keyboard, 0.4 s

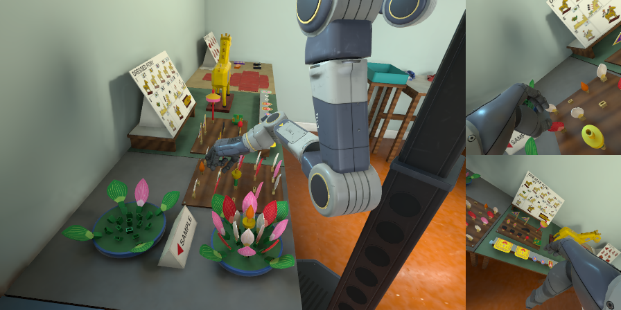R 386 204 1110, 0 100 0, -95 0 33, 96, tips 15 -12 123, 21 106 124, 4 106 125, -13 107 122, -28 104 102. L -17 477 686, -26 96 5, 95 27 -14, 19, tips 15 -30 125, 23 -64 125, 6 -64 125, -10 -40 66, -21 -39 59. Base. Camera 604, 3 53 85, 100 -5 0

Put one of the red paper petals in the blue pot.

L> a4 f46 s10 q2
